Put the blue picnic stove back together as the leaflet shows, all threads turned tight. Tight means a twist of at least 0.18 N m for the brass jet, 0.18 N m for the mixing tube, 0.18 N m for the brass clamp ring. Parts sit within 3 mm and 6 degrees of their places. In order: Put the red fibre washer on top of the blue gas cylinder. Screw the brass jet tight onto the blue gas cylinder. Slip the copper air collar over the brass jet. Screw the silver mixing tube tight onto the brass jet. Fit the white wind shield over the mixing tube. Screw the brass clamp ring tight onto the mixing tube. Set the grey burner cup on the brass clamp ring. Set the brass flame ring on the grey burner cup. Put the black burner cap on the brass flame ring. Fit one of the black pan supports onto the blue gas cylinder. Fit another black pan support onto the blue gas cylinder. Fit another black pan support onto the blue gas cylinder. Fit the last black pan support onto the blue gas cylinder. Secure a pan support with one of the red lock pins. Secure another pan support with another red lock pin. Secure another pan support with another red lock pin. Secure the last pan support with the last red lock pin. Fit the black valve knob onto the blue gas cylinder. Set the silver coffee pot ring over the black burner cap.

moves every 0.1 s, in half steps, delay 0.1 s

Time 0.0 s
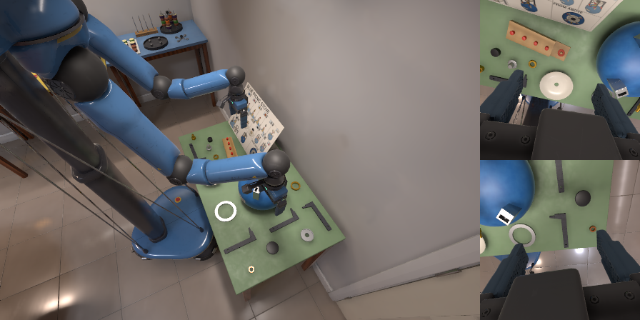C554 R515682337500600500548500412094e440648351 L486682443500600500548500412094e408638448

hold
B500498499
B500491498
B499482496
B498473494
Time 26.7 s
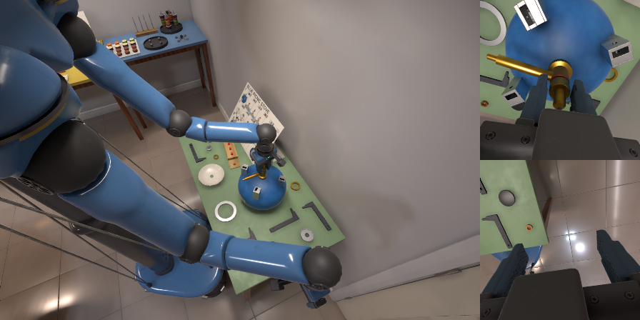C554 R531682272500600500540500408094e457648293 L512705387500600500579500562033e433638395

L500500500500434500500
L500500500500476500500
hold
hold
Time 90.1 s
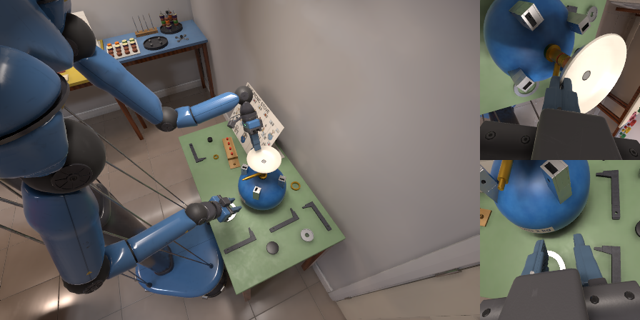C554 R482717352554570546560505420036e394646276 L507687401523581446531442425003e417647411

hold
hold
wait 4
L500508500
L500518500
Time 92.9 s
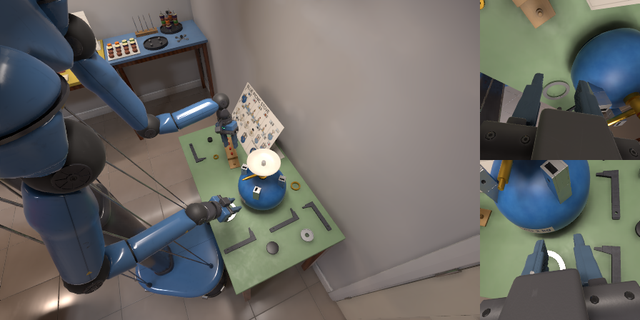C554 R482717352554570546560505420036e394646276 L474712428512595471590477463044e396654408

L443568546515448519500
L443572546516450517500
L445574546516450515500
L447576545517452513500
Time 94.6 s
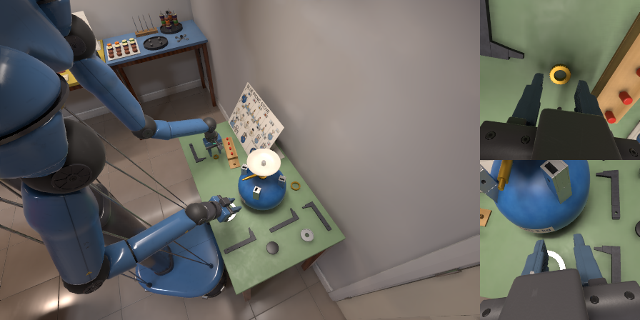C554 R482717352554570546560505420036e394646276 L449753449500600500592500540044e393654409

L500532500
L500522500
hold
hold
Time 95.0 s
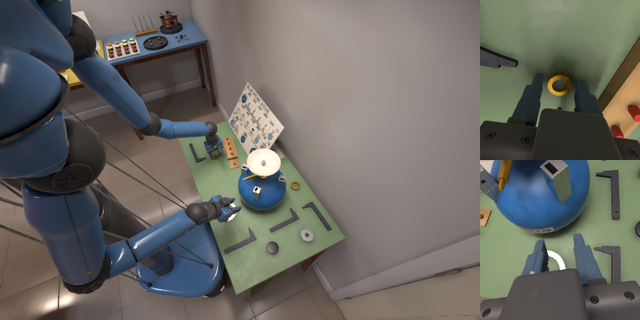C554 R482717352554570546560505420036e394646276 L449760449500600500592500540044e397653412

L500500500500500500475
L500500500
hold
hold
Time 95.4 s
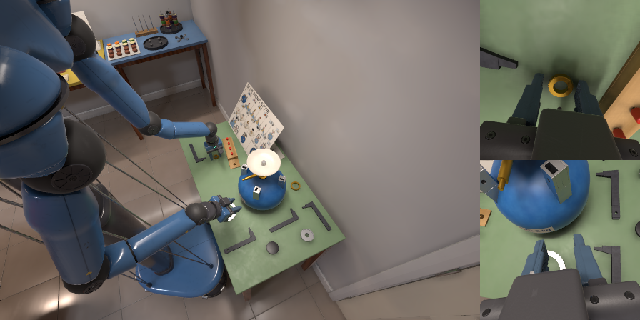C554 R482717352554570546560505420036e394646276 L449760449500600500592500540044e397653412

hold
hold
hold
hold
L500484500
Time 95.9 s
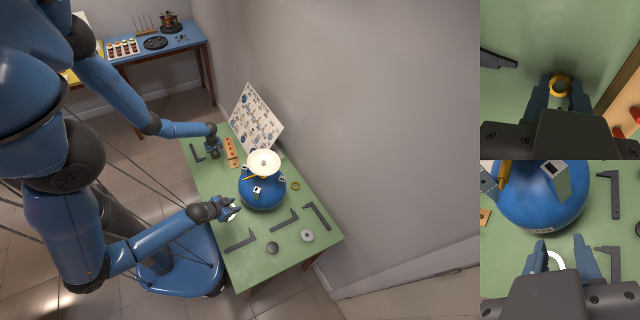C554 R482717352554570546560505420036e394646276 L449760449500600500592500540029e397653412

L500464500
L502442499500496500500
L507422496501494498500
L515410492499490498500
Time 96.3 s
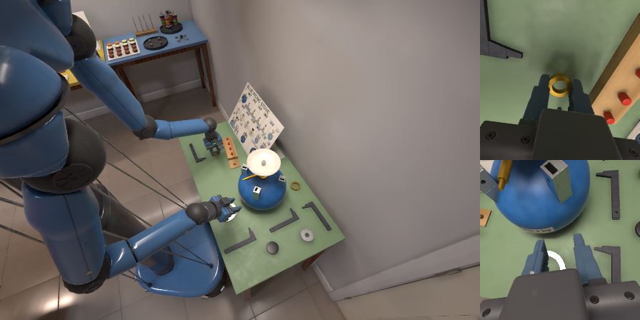C554 R482717352554570546560505420036e394646276 L450750449501600500591499541029e392654409

L525404486499486498500
L537404481501484496500
L544406477501482496500
L550412473499480498500
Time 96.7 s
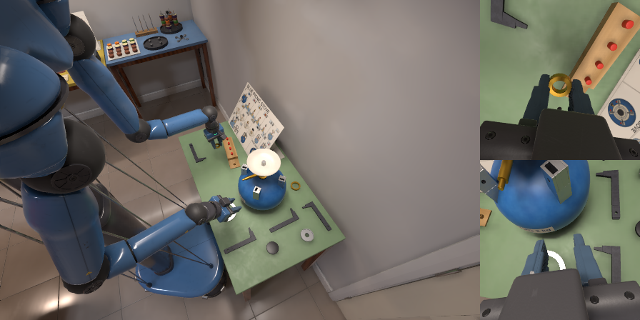C554 R482717352554570546560505420036e394646276 L456729446504600501586496551029e387655404

L555418468499480498500
L559422461499480498500
L562426458498480499500
L563432454498480499500
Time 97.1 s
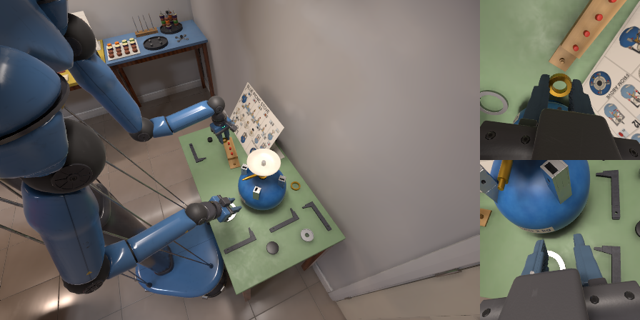C554 R482717352554570546560505420036e394646276 L468711438505600502577495564029e391654405

L565436450498480499500
L566440444498480499500
L565444440498482501500
L564448437498482501500
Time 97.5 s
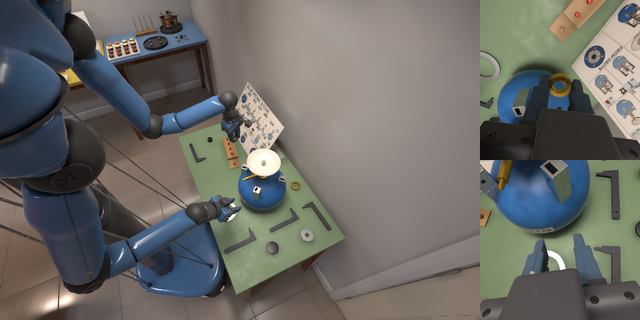C554 R482717352554570546560505420036e394646276 L483697426505600501566496575029e402652406

L565452435498482501500
L562456430497482503500
L560458428499484504500
L558462423499484504500
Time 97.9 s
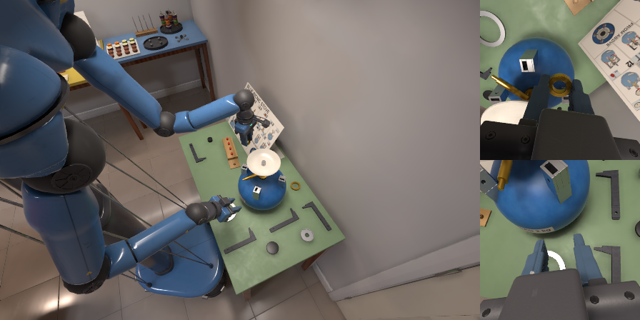C554 R482717352554570546560505420036e394646276 L497686411502600500555498583029e417648405

L554468420499486502500
L551476419499490502500
L544484421498494501500
L529498442498496499500
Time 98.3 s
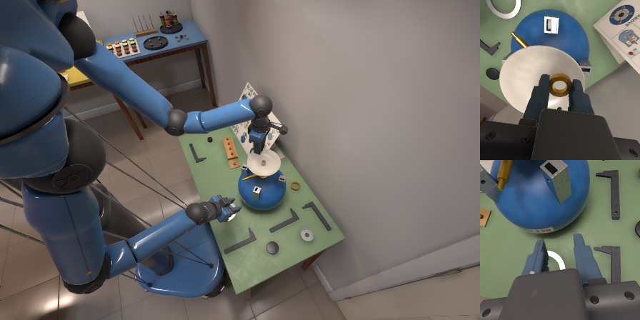C554 R482717352554570546560505420036e394646276 L509680394500600500547500588029e430641399

L516510465
L506510485
hold
hold
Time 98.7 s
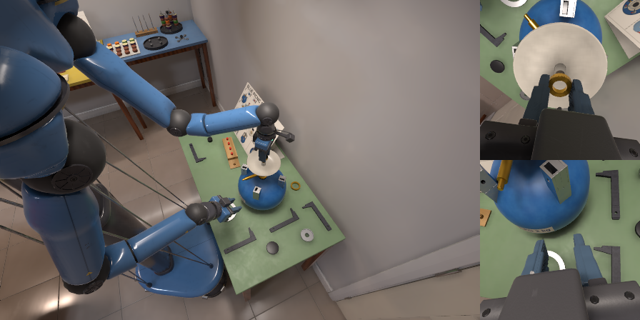C554 R482717351554570546560505420036e394646276 L513682387500600500546500589029e434638395

hold
L500514500
L500528500
L500532500
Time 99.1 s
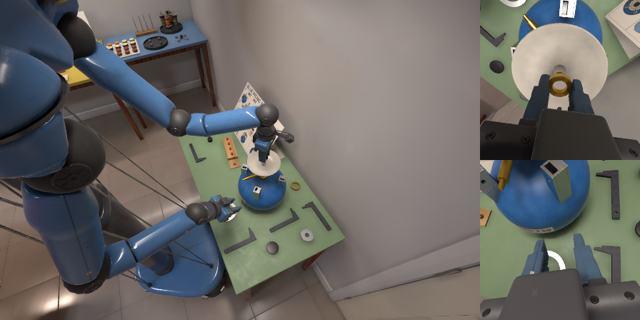C554 R482717352554570546560505420036e394646276 L513684387500600500546500589029e434638395

L500526500
L498518499500500500500
L498512499
hold
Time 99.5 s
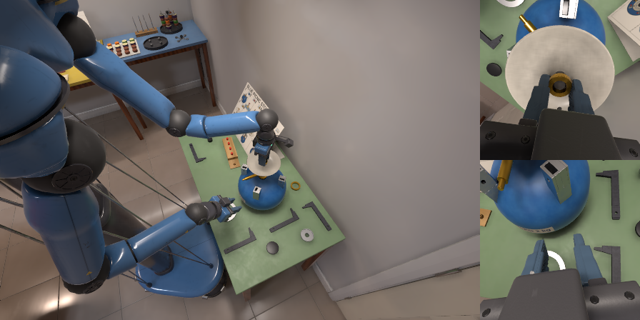C554 R482717352554570546560505420036e394646276 L513689387500600500546500589029e433638395

hold
hold
L499506502
L499512502
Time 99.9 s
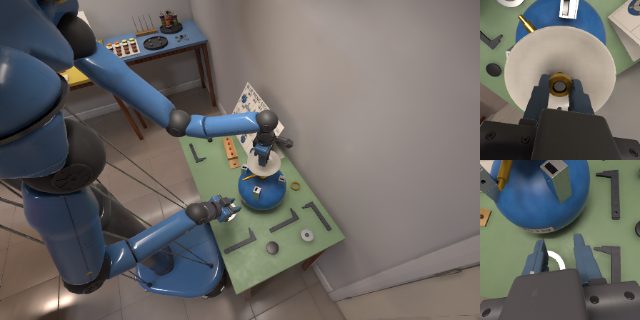C554 R482717352554570546560505420036e394646276 L513690387500600500546500589029e433638395

L499512502
L500510500
L500506500
L499502502500508500500
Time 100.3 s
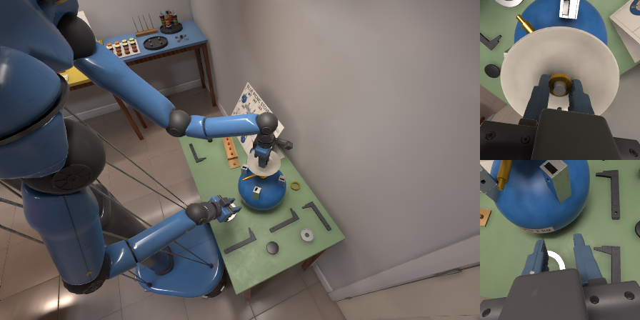C554 R482717351554570546560505420036e394646276 L513692387500600500546500589029e433638395

L499502502500548500500
L498502501500592500500
L498502501500610500500
L498502501500614500500
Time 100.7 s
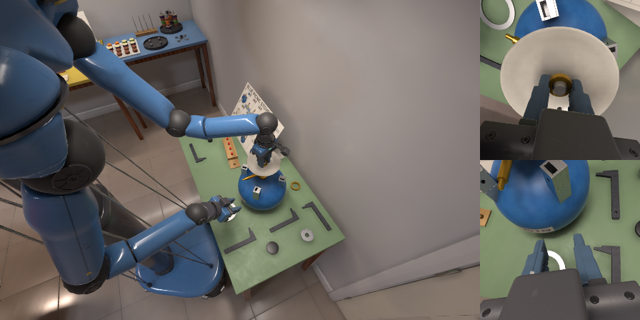C554 R482717351554570546560505420036e394646276 L513692387500600500581500558029e433638395

L498502501500614500500
L498502501500614500500
L498502501500614500500
L498502501500614500500
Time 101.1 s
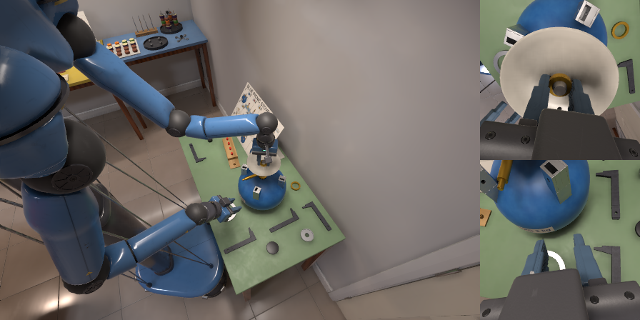C554 R482717351554570546560505420036e394646276 L513692387500600500597500475029e433639395

L498502501500614500500
L498502501500614500500
L498502501500612500500
L499502502500612500500
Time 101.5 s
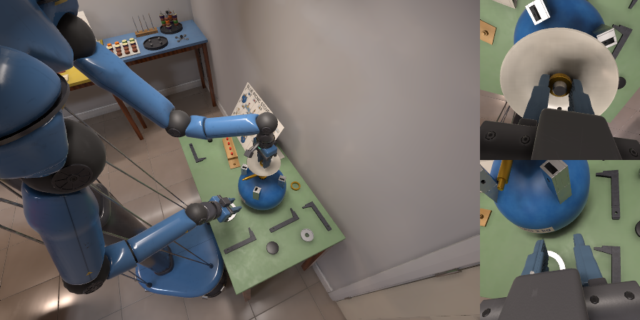C554 R482717351554570546560505420036e394646276 L512692387500600500543500410029e433639395

L499502502500614500500
L499502502500614500500
L499502502500614500500
L499502502500614500500
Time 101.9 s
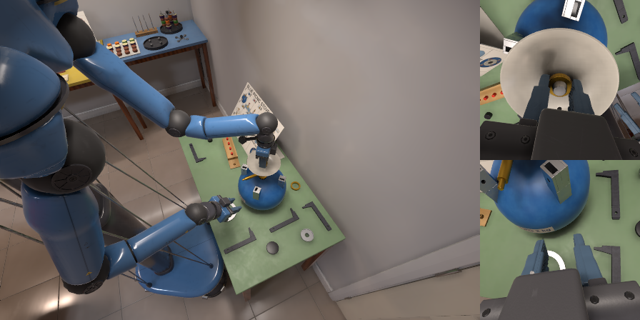C554 R482717351554570546560505420036e394646276 L512692387500600500459500409029e433639395

L499502502500614500500
L499502502500614500500
L499502502500614500500
L499502502500614500500
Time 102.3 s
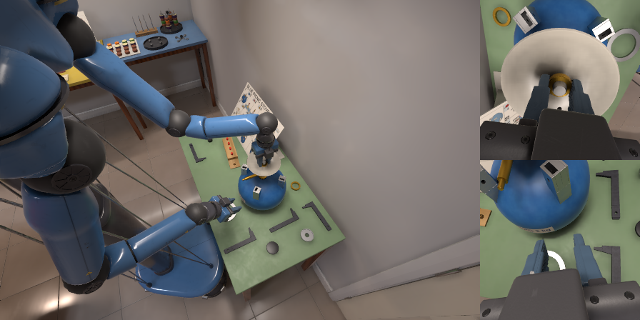C554 R482717351554570546560505420036e394646276 L513692387500600500404500473029e433639395

L499502502500612500500
L499502502500614500500
L499502502500614500500
L499502502500612500500
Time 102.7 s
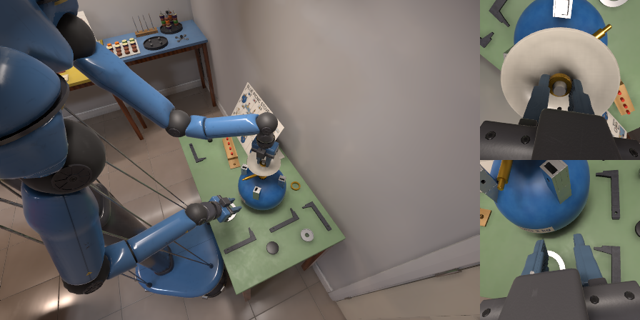C554 R482717351554570546560505420036e394646276 L513692387500600500418500557029e433639395

L499502502500614500500
L499502502500606500500
L499502502500564500500
L499502502500522500500
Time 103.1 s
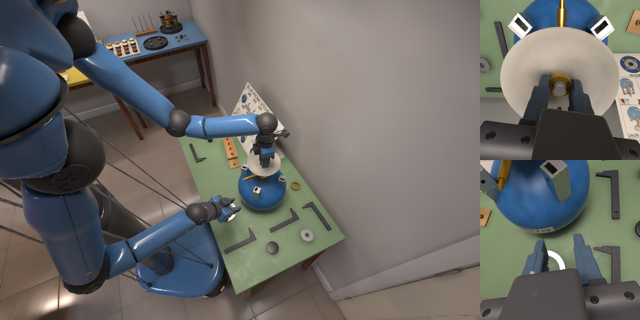C554 R482717351554570546560505420036e394646276 L513693387500600500482500598029e433639395

hold
hold
L499502502500500500510
hold
hold
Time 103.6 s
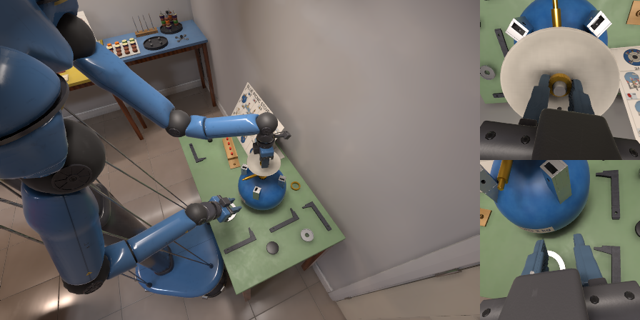C554 R482717351554570546560505420036e394646276 L513693387500600500487500599029e433639395

hold
L500498500500490500500
L500498500500450500500
L500498500500408500500
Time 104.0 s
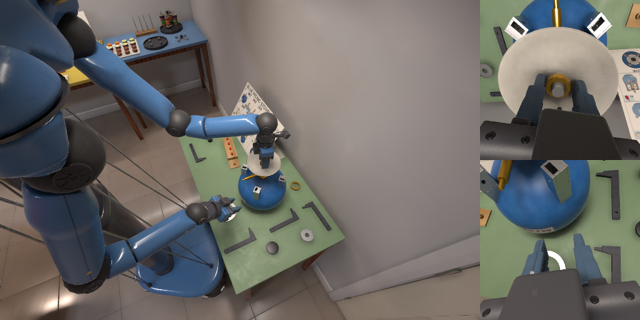C554 R482717352554570546560505420036e394646276 L513693387500600500479500598039e433639395

L500500500500388500500
L500500500500384500500
L498500499500384500500
L498500499500384500500
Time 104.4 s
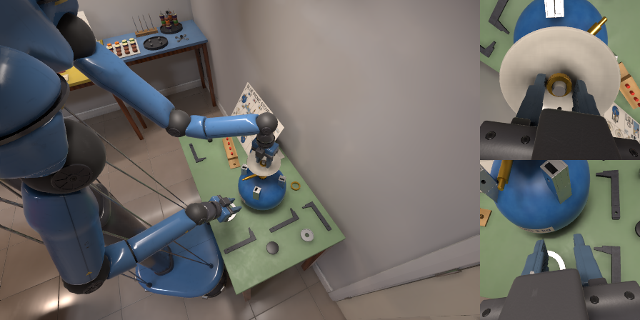C554 R482717352554570546560505420036e394646276 L513693387500600500413500549039e433639395

L498500499500386500500
L500498500500386500500
L500498500500384500500
L500500500500384500500
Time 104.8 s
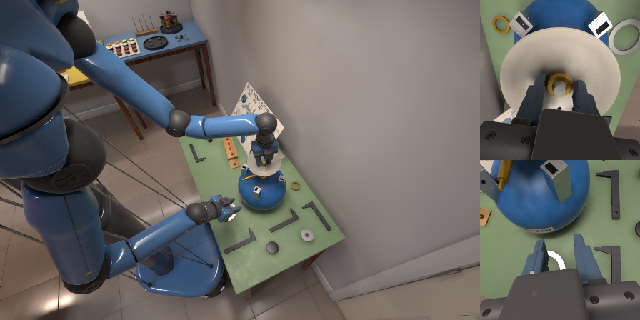C554 R482717352554570546560505420036e394646276 L512693387501600500407501464039e433639395

L498500499500384500500
L498500499500386500500
L498500499500386500500
L500500500500384500500
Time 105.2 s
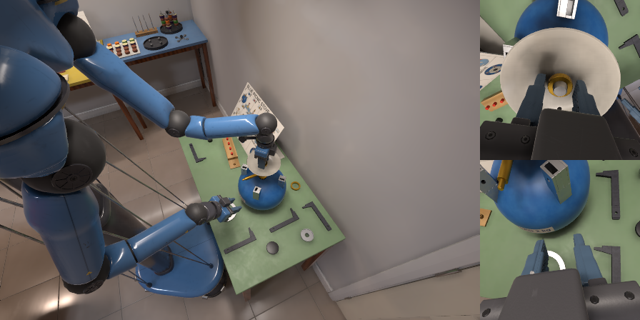C554 R482717352554570546560505420036e394646276 L512693387500600500469501405039e433639395

L500500500500384500500
L500498500500384500500
L501498498498384499500
L501500498498386499500
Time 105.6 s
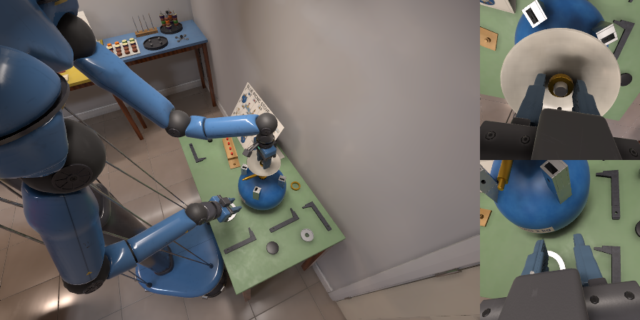C554 R482717352554570546560505420036e394646276 L512693387500600500555500416039e433639395

L500500500500386500500
L500500500500384500500
L500500500500384500500
L500500500500386500500
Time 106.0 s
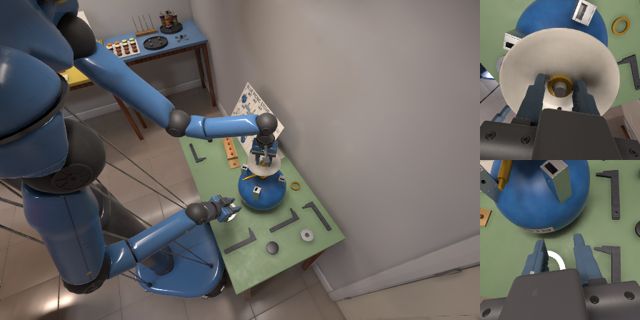C554 R482717352554570546560505420036e394646276 L512693387500600500599500489039e433639395

L500498500500384500500
L500498500500384500500
L502500501500386500500
L500500500500394500480
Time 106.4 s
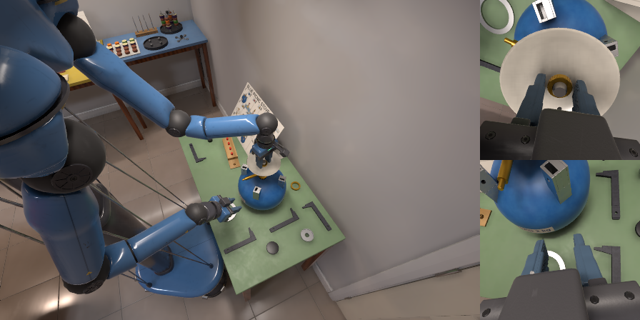C554 R482717352554570546560505420036e394646276 L513693387500600500571500570039e433639395

L500498500500434500500
L500500500500476500500
hold
hold
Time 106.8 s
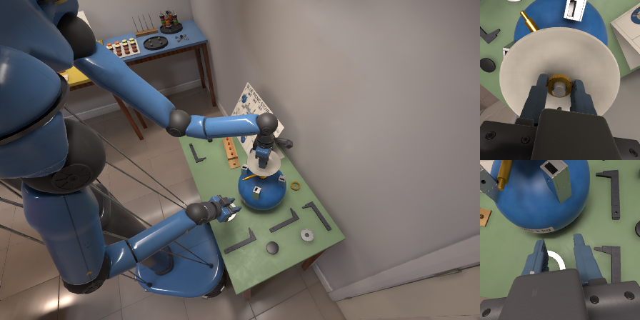C554 R482717352554570546560505420036e394646276 L513693387500600500537500593032e433638395

hold
L499500502500510500500
L499500502500550500500
L500500500500592500500
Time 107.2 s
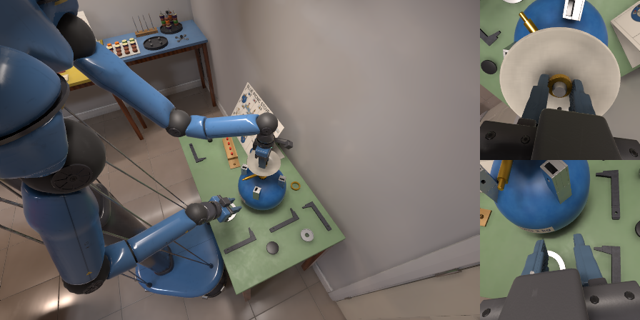C554 R482717351554570546560505420036e394646276 L513693387500600500545500589031e433638395

L500500500500612500500
L498500499500616500500
L498500501500616500500
L498500501500614500500
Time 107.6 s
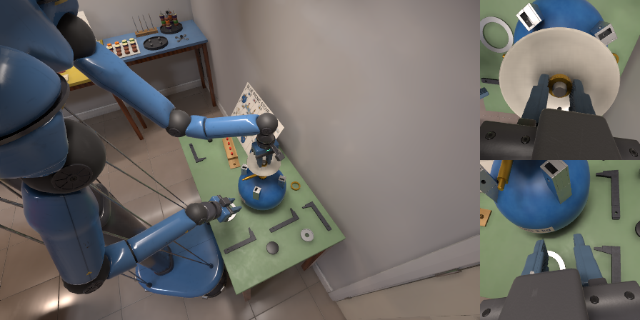C554 R482717352554570546560505420036e394646276 L513693387500600500597500526031e433638395

L498500501500614500500
L498500501500616500500
L498500501500616500500
L498500501500616500500
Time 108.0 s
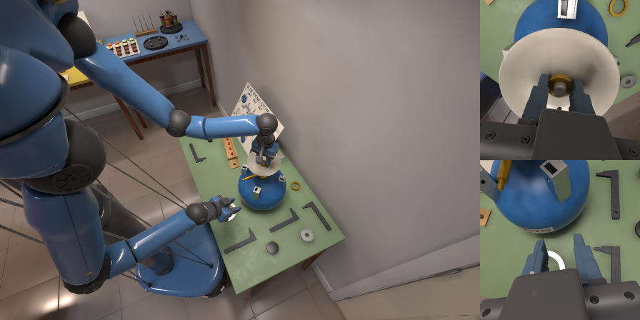C554 R482717351554570546560505420036e394646276 L513693387500600500581500441031e433639395

L498500501500616500500
L498500501500614500500
L498500501500614500500
L498500501500616500500
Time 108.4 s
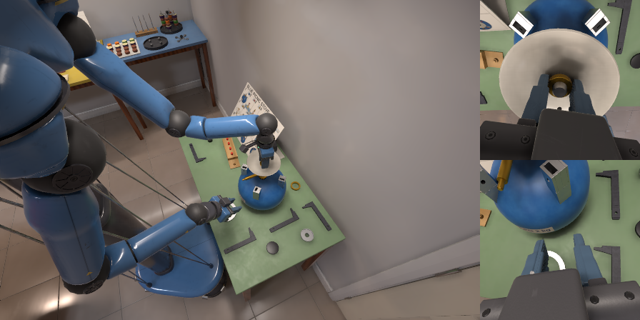C554 R482717351554570546560505420036e394646276 L512693387500600500506500400031e433639395

L499500502500616500500
L499500502499616502500
L499500502500616500500
L499500502500616500500
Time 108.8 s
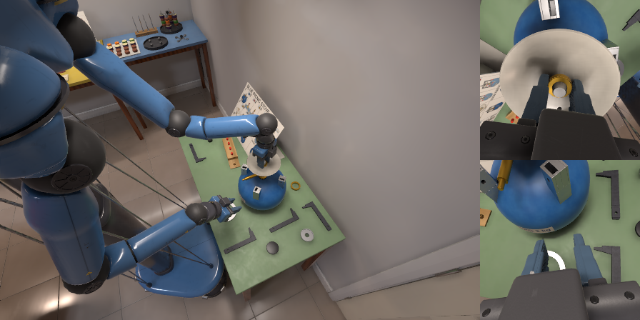C554 R482717351554570546560505420036e394646276 L513693387500600500426500432031e433639395

L499500502499614502500
L499500502500614500500
L499500502500616500500
L499500502500616500500
